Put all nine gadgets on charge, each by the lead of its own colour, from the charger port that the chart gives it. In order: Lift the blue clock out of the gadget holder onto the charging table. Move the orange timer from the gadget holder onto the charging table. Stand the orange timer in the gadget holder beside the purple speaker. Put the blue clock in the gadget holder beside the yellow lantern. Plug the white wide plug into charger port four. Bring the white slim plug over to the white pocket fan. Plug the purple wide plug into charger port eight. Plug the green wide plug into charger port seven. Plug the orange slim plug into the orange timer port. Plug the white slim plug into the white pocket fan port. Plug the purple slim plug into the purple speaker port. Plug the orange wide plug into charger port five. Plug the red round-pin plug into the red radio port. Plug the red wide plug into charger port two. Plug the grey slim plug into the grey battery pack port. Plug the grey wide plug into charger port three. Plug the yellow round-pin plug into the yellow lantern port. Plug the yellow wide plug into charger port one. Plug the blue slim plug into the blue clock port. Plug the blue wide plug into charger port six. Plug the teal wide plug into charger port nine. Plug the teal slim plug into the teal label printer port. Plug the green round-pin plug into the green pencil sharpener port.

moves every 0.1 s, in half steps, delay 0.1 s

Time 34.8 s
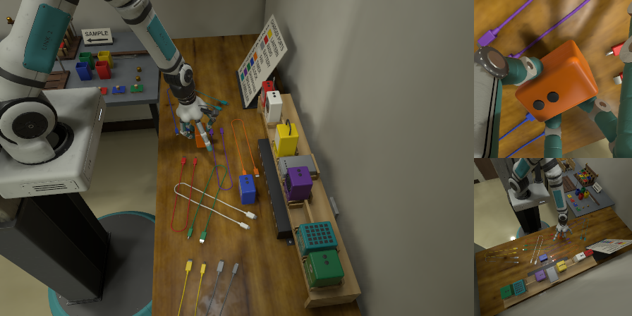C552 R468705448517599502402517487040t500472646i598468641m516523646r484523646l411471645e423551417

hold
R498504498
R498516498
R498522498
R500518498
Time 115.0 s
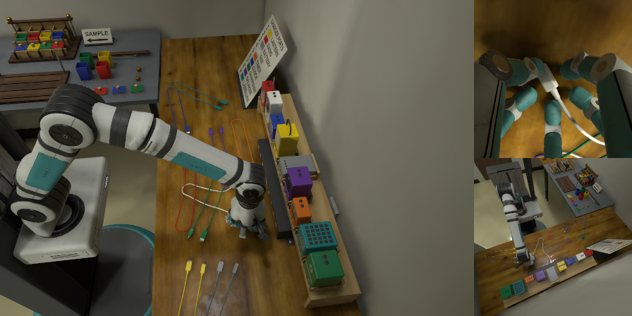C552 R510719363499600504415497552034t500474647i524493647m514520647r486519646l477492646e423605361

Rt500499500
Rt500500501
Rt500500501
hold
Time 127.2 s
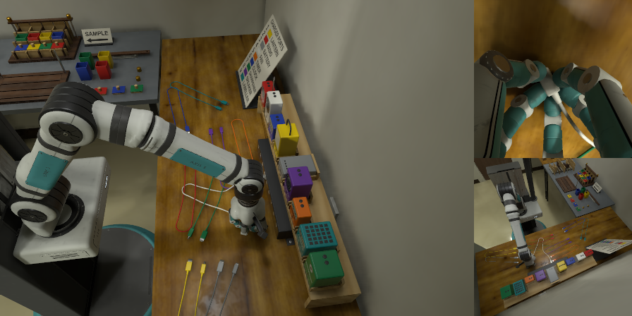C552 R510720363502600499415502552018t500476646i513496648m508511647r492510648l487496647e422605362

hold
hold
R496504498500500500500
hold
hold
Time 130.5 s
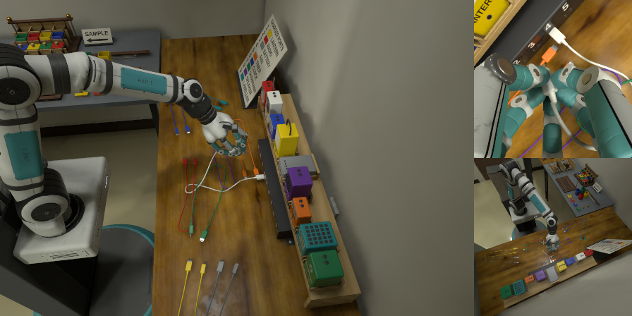C552 R503692420560580490420560502009t500481644i511495647m506507645r494507646l488496647e392593376

R506496596506478482500t499501500l511505493
R508496596506478484500t499501500
R514500594508480486500t499501500
R526504591508484488500t499501499
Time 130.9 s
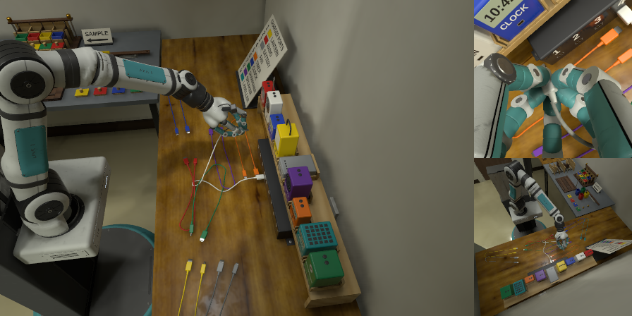C552 R505691442570572504429570492009t500481644i511495647m506507645r494507646l488496647e396595383

R532508575506488492500t499501499
R533510553504494494500t499501500
R525506529t499501500
R510502508502498498500t499501500
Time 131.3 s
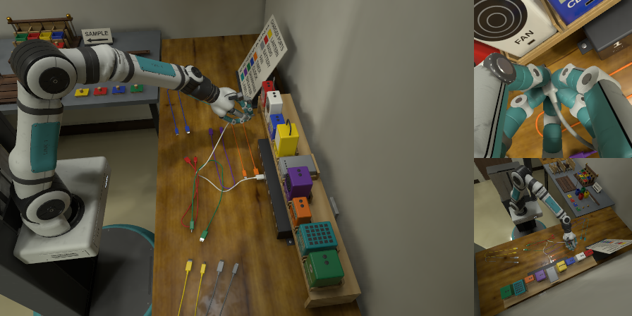C552 R512694457573568511433574490009t500481644i511495647m506507645r494507646l488496647e403600390

R500496498t499501500
Rt499501500
Rt499500499
R500498498t499500499
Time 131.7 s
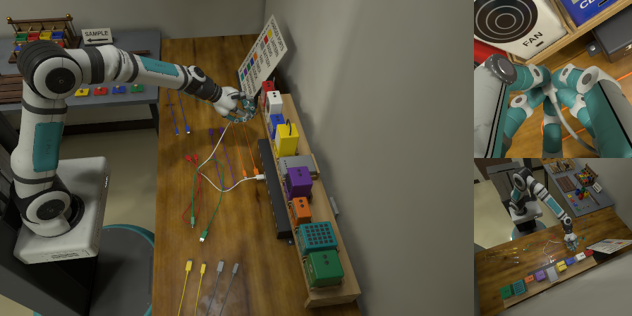C552 R512694458573567512434574490009t500481644i511495647m506507645r494507645l488496647e403600390

R502500498t499500499i488507492
R512504498500502504500t499501500
R522508499500502506500t499501500l511506494
R528512501498502506500t499501500
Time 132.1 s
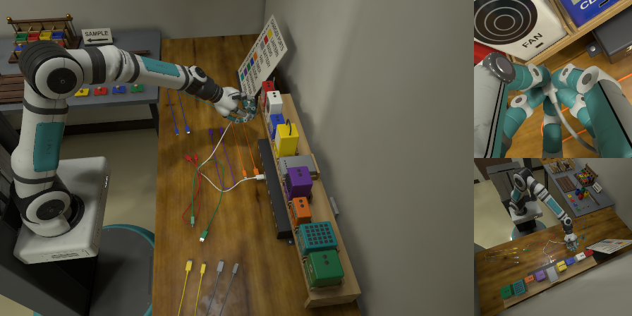C552 R515695458572569511432572490009t500481644i511496647m506507645r494507645l488496647e405601391

R528510501498502506500t499500500
R516504498500502504500t499500500
Rt499500500
Rt499500500i488508492l511506493
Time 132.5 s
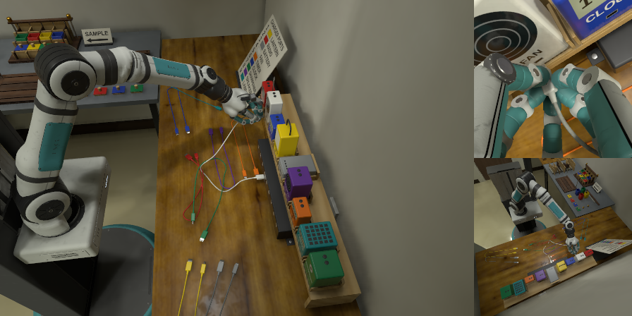C552 R519697458570571510429570490009t500481644i511496647m506507645r494507646l488496647e408603393

Rt499500500
Rt499500500
R500500498500500498500t500503498i487505492l512504492
R502504498500500488500
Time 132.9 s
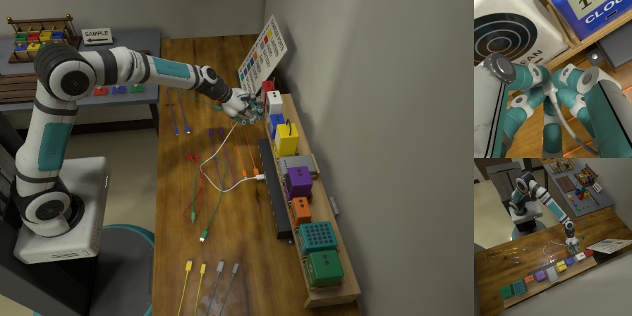C552 R519697458570571510430570490009t500481644i511496647m506507645r494507646l488496647e408603393

R504508498503498478500t500502499
R502506500505498480500
R502504502502498490500
R502504502
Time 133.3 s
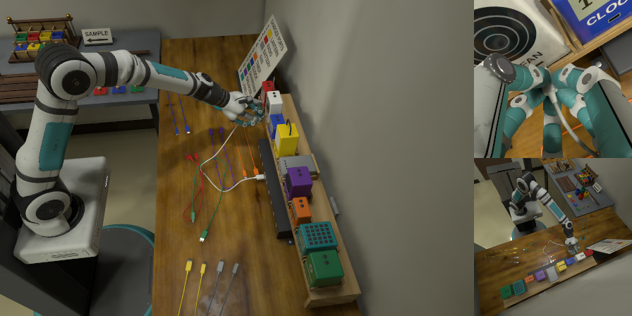C552 R520698459578562512439579491008t500482644i511495647m506507645r494507645l488496646e408604394

R502502500l512505493
R502502500
R502502500
R500502500
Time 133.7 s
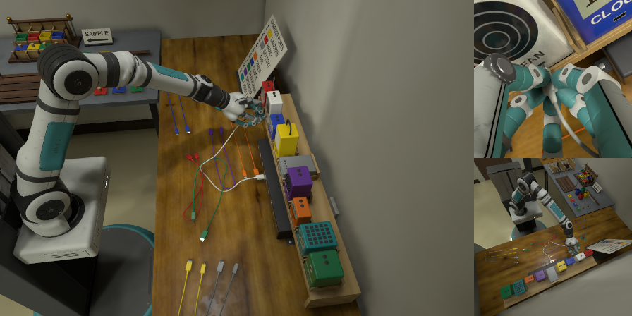C552 R521699459578562512439579491008t500482644i511495647m506507645r494507645l488496646e409605395

R500500500l512504493
R502500498
R502498498
R504496498
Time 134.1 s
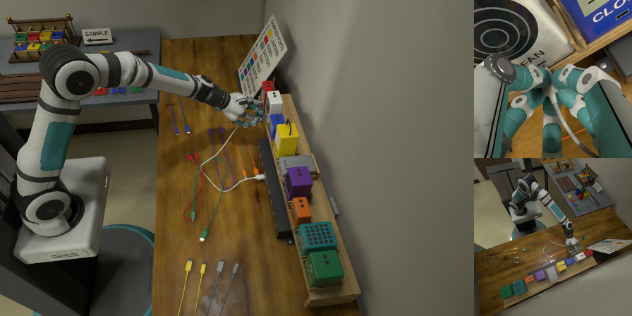C552 R521700460578562512439579491008t500482643i511495646m506507645r494506645l488497646e409605395

R506496498i487506492l512503493
R506496496
R506496496
Rl512502494
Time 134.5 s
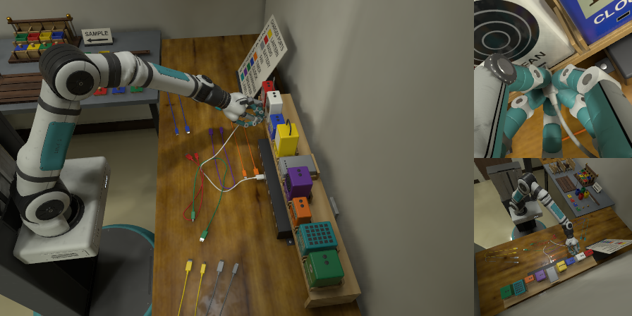C552 R521700460578562512439579490008t500483643i511496646m506507645r494507645l488497646e409605395

Rl512501494
hold
R502498498
R496498496
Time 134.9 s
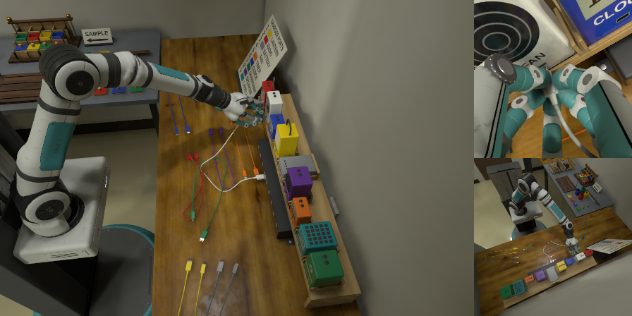C552 R521699460578562512439579490008t500483643i511496646m506507645r494507645l488497646e409605395

R494496496
R496494496t500499501i489505494m495494496r506494496l510501495
R498492496t500498502i491505495m496495497r504496497l509501496
R500494496t500498501
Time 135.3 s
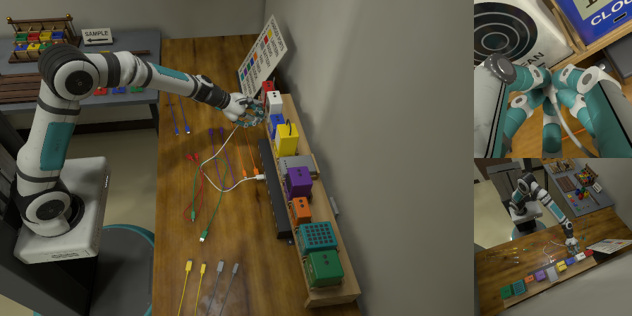C552 R521699459578562512439579491008t500482644i511496647m506507645r494506646l488496646e409604394

R502496498t500499500i490505494r505496496
R504496498t500500499i491503495l509503495
R506498498t500501500i490503495m495494496r505495496
R506498498t500502499i489504494m495493495r506494495l511503494
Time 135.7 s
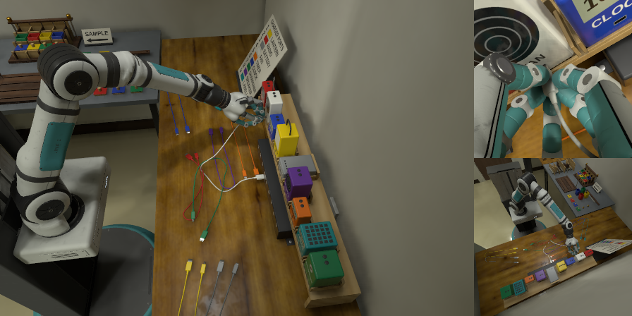C552 R521699459578562512439579491010t500481644i512496647m506508646r494507646l488497646e409604394

R506498498t500503499i488504493m494492494r506493494l512502494
Ri487504492r507492493l512502493
R506498498r507492494
Rm494492494
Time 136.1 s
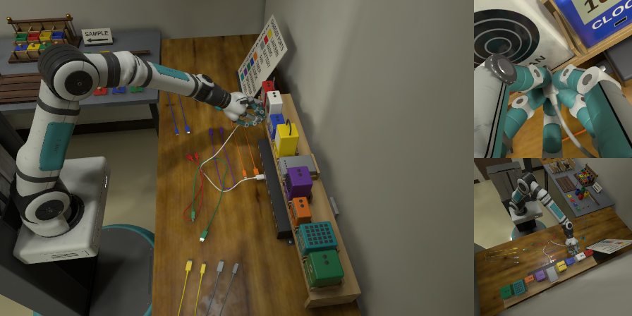C552 R522699459578562512439579491008t500482644i511496646m506507645r494507645l488498646e409604394

hold
R502498498i488504493
R496498498
R494498498
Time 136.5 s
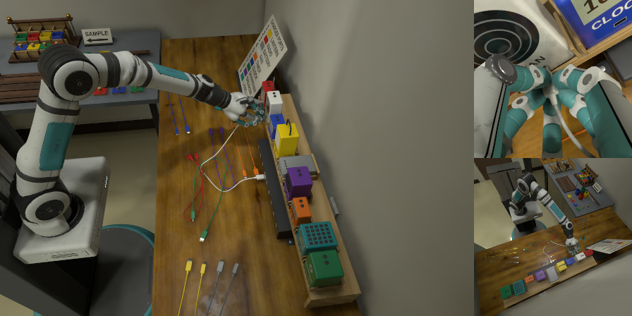C552 R521699459578562512439579491008t500482644i511496646m506507645r494506645l488497646e409604394

R494498500t500500499i489504494m495494495r505494495l510502495
R496496500t500499500i491504495m496495496r504496496l508501496
R500496500
R504496498
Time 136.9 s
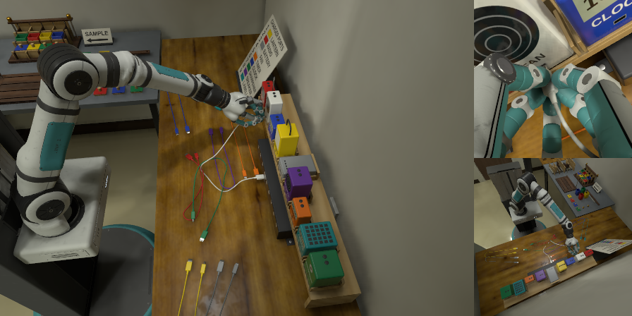C552 R521698459578562512439579491009t500481644i511496647m506507645r494506645l488497646e409604394

R504498498m496495497
R504498498
R506498500i489504494m495494496r505494496l510502495
R506498500t500501499i488504493m494493494r506493495l511502494
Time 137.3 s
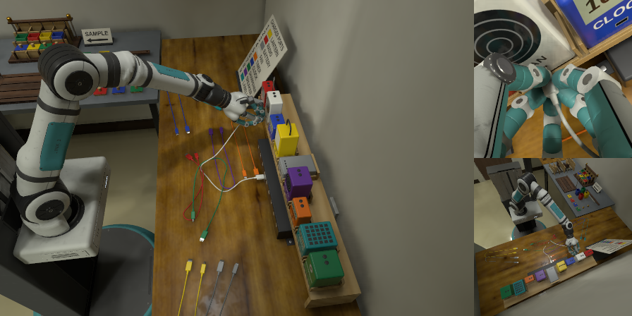C552 R522699459578562512439579491009t500481644i512497647m506508646r494507645l488498646e409605395

Rt500502499i487504493m493492494r507492494l512502494
hold
hold
R500498498i486504492m493491493l512502493
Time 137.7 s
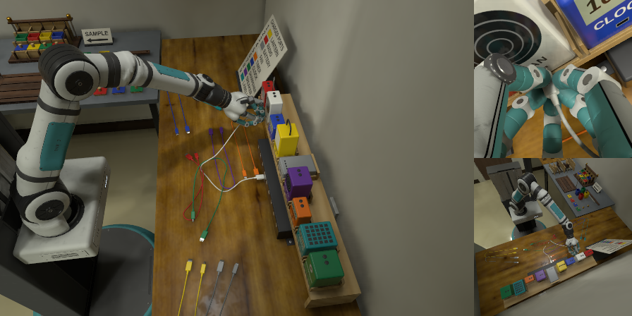C552 R522699459578562512439579491008t500482643i512497647m506508645r494507645l488498646e409605395

R496498498t500502499r507491493l513502493
R492498498i486505491
R488498498t500501500i488505493m494493495r506493495l511502494
R486498496t500499501i490504494m495495496r505495496l509502495
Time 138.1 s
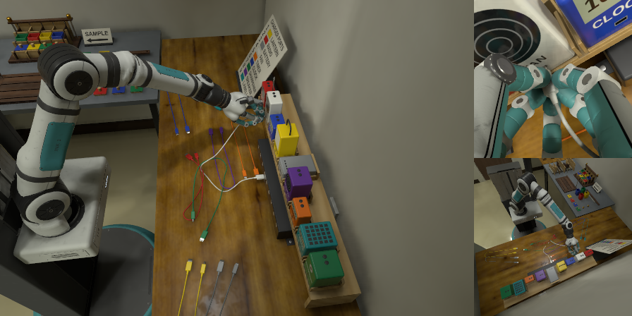C552 R521699459578562512439579491008t500482643i511496647m506507645r494506645l488497646e409604394

R488498496
R492496498
hold
hold
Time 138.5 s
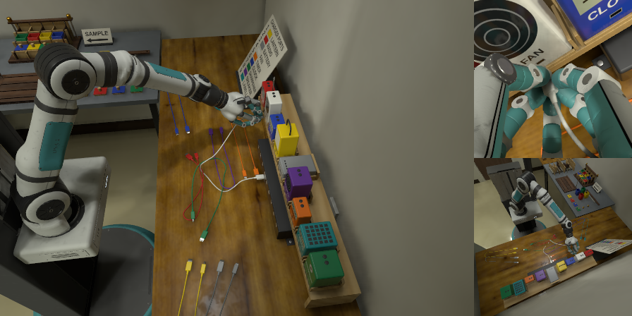C552 R519699459578562512439579491009t500481644i512496647m506507645r494506645l488497646e408603394

hold
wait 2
R500496496
hold
hold
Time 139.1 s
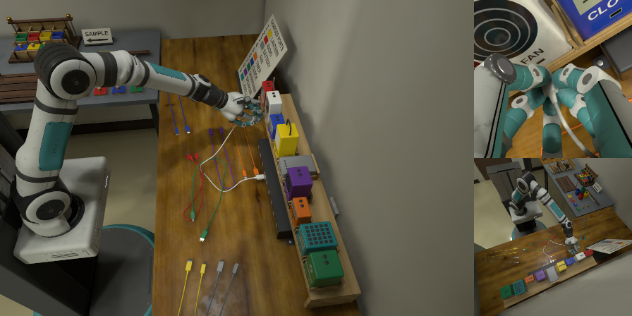C552 R519698459578562512439579491009t500481644i512496647m506507645r494506645l488497646e408603394

hold
R486488498500502502500
R476478495500502506500
R472474495500502508500
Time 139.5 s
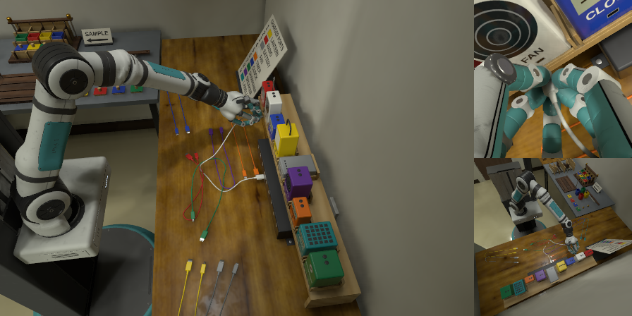C552 R517696458577563511437578491009t500481644i512496647m506507645r494506645l488497646e406602393

R474476495500500508500
R482486498500500506500
hold
hold
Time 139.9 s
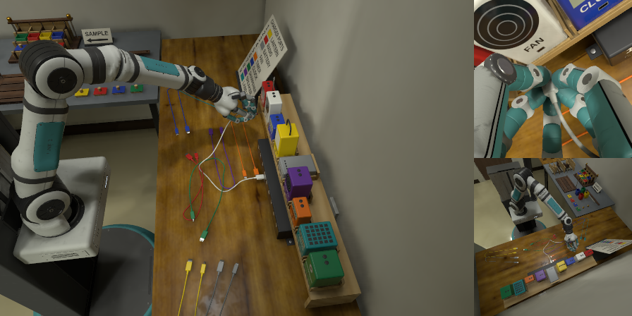C552 R513694458574566511434575491009t500481644i512496647m506507645r494506645l488497646e403600391

hold
R508500498500504508500
R518506498498506518500
R522510499495508522500
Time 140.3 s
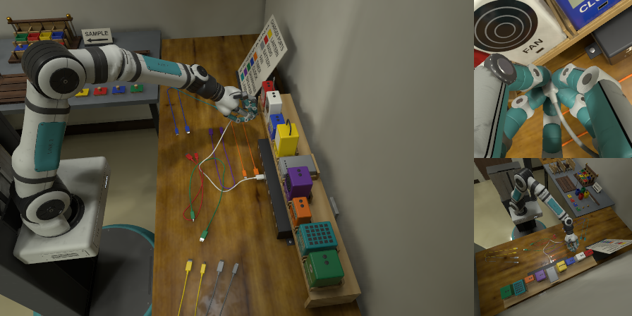C552 R515695458570571508429570492009t500481644i512496647m506507645r494506645l488497646e405602392

R520508499495506520500
R510502498498504512500
hold
hold
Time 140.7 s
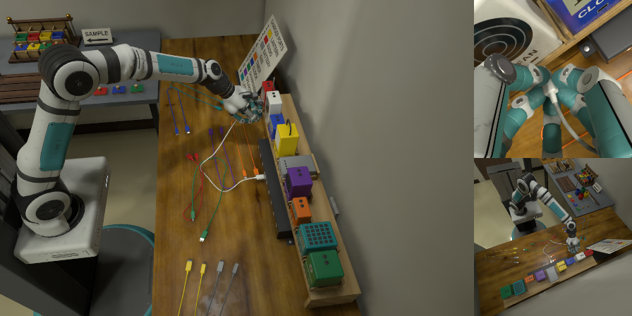C552 R518696458563578504423563493009t500481644i512496647m506507645r494506645l488497646e409604394

hold
R504500500500500508500
R508502500500500514500
R506504500502498510500
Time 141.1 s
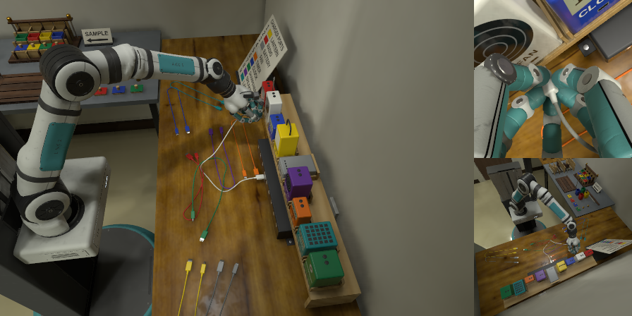C552 R519697458559581504419559493009t500481644i512496647m506507645r494506645l488497646e411605395

R502502500
R500502500500500500500
R500502502
R500502502
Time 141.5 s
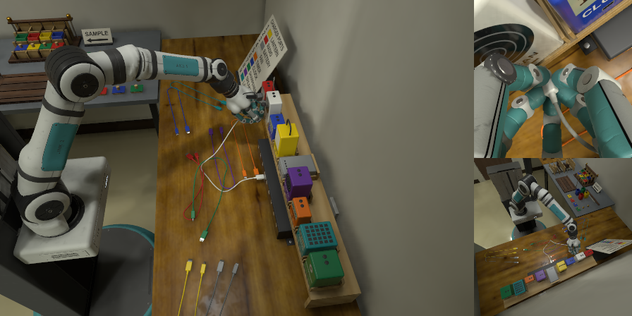C552 R519698459557582505419558493009t500481644i512496647m506507645r494506645l488497646e412606395

R500502500
R500502498
R500500498
R500498498
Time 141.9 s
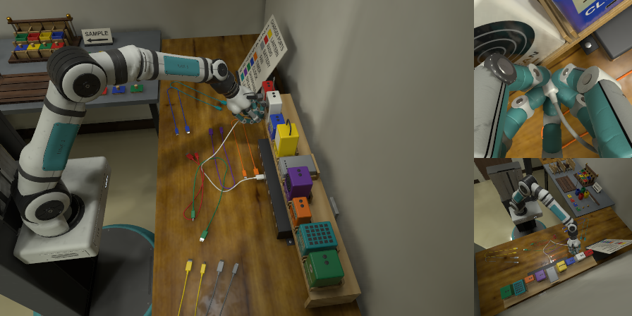C552 R520699459557582505419558493009t500481644i512496647m506507645r494506645l488497646e412607395

R502496498
R504494498
R504494498
hold
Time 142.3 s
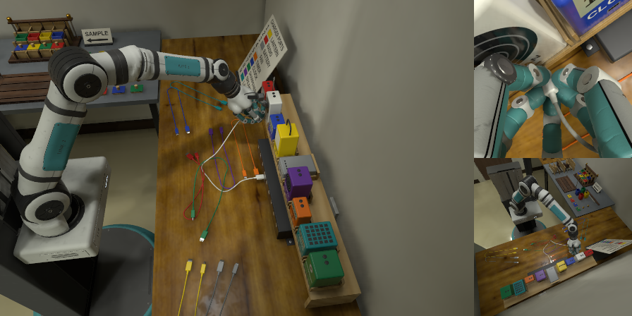C552 R521698459557582505419558493009t500481644i512496647m506507645r494506645l488497646e413607396

hold
hold
hold
hold
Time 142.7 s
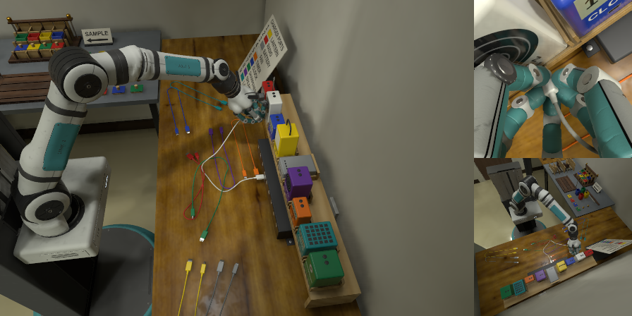C552 R521698459557582505419558493009t500481644i512496647m506507645r494506645l488497646e413607396

hold
R500496498
R500496500
R500498498
R500498494
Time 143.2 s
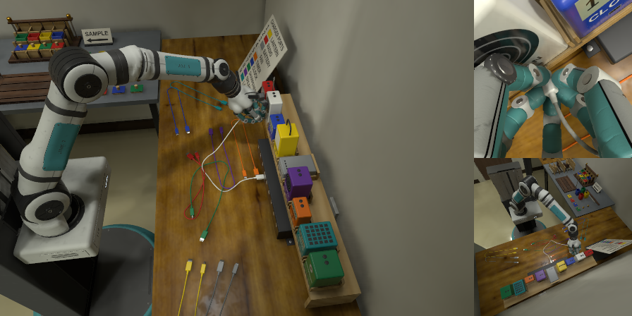C552 R521698460557582505419558493009t500481644i512496647m506507645r494506645l488497646e413607396

R500496494
R500496498
R498498500
R498502500
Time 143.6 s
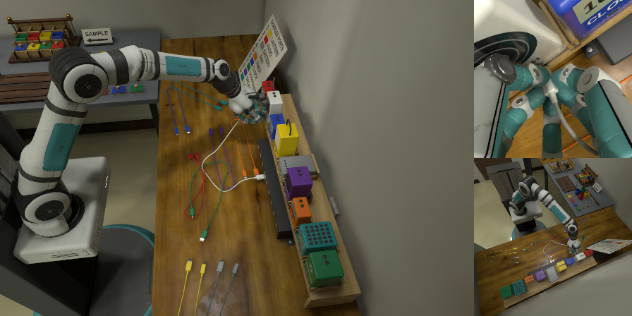C552 R521698459557582505419558493009t500481644i512496647m506507645r494506645l488497646e413607396

hold
R500496498
hold
hold
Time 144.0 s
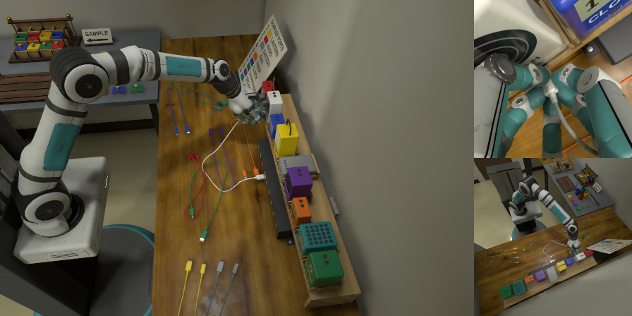C552 R521698459557582505419558493009t500481644i512496647m506507645r494506645l488497646e413607396

hold
Rt500504497i484506490m492490492r508491492l515504491
Rt500508495i479507486m489486488r511486488l520505487
R502498500r512486488
R504498500t500506497i479508485m489486488l520505487
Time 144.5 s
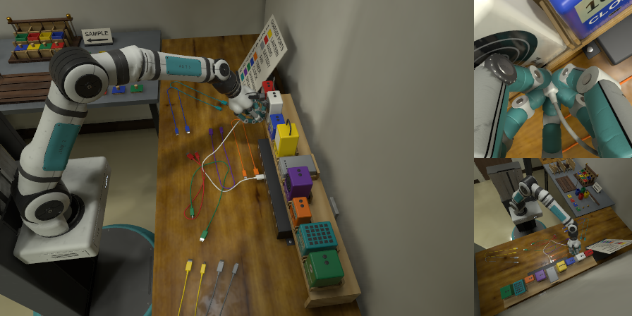C552 R521698459558582505419558493005t500484643i511496646m506505644r494505644l489497645e413607396

R504498498
R504498498t500506497i477507484m488487488r512487488l521506486
R506500498t500508496i475508482m486484485r514485485l524506483
R508500498t500510495i472508479m485482483r515482483l526507481
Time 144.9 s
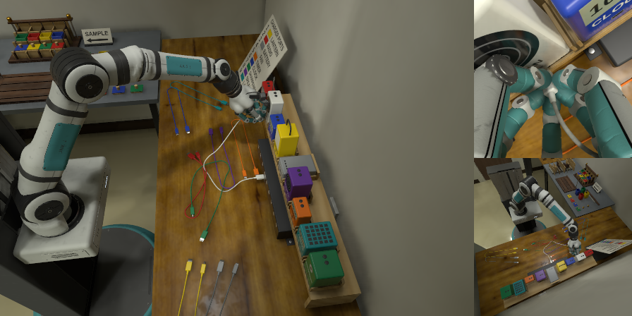C552 R522698460558581505419558493004t500484643i511497646m506505644r495505644l489498645e414608396

R510500498t500512493i471509478m484481481r516481481l528507480
R512502498r516480481
Rt500512492m484480481
hold
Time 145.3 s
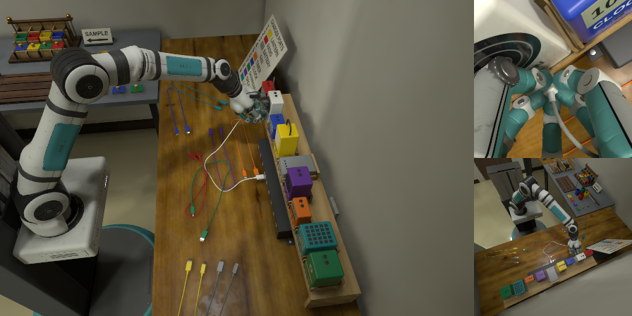C552 R522698460559581505419559493003t500485643i511498646m506505644r495505644l489499645e414608396

hold
hold
R510502498
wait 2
R506502498
R502502498
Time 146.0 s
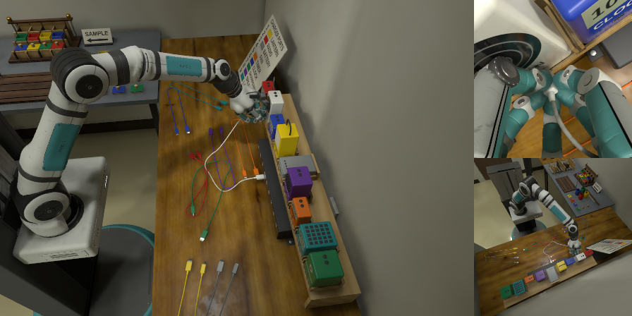C552 R522698460559581505419559493003t500485643i511498646m506505644r495505644l489499645e414608396

R498502496
R496502496
hold
R496500498
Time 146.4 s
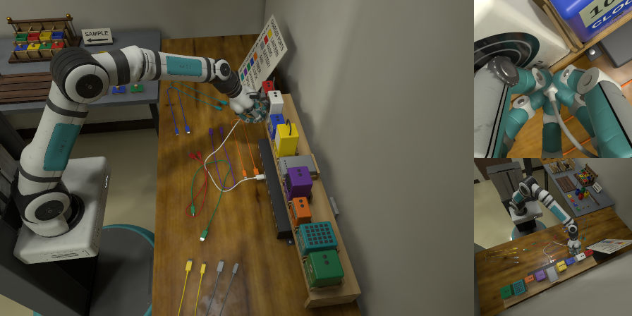C552 R522698459558581505419558493003t500485643i511497646m506504644r495505644l489498645e413607396

hold
hold
hold
R500498498
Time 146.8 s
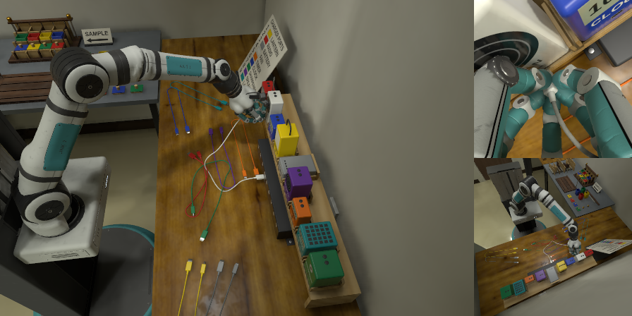C552 R522698459558582505419558493004t500485643i511497646m506504644r495504644l489498645e413607396

R502498498
Rt500508495i479506485m489488487r511487487l520504486
Rt500500501i496501495m499502497r501502497l504499496
Rt500494504i508497500m506512502r493512502l492495501
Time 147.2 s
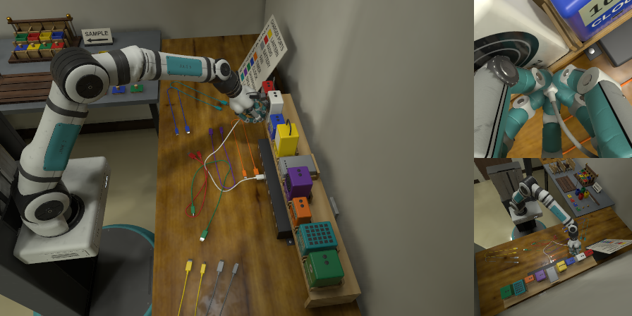C552 R522698459558582505419558493005t500484643i512497646m506505644r495505644l489498645e413608396

Rt500493504i510496501m507512503r492513503l490495502
Rt500493503i510496501r494510503l489494502
R500498498i506498501l494498501
Rt500495501i502499500l499500500
